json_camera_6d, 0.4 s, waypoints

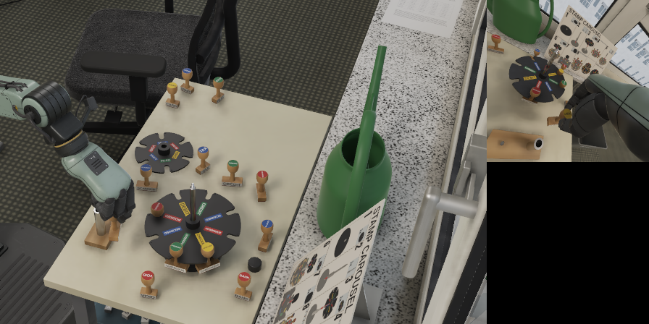R -261 99 1545, -5 71 70, 82 43 -38, 9, tips 20 37 149, 21 77 150, 9 53 77, -13 50 69. Camera 2032, 4 -71 -70
{"arm": {"position": [-0.261, 0.099, 1.545], "rotation": [0.575, -0.554, 0.602, 0.817, 0.431, -0.384], "gripper": 0.009, "thumb": [0.020, 0.037, 0.149], "index": [0.021, 0.077, 0.150], "middle": [0.009, 0.053, 0.077], "ring": [-0.013, 0.050, 0.069]}}

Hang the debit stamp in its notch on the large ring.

{"arm": {"position": [-0.244, 0.061, 1.560], "rotation": [0.130, -0.690, 0.712, 0.991, 0.123, -0.061], "gripper": 0.000, "thumb": [0.021, 0.045, 0.146], "index": [0.022, 0.068, 0.148], "middle": [0.009, 0.053, 0.077], "ring": [-0.013, 0.050, 0.068]}}
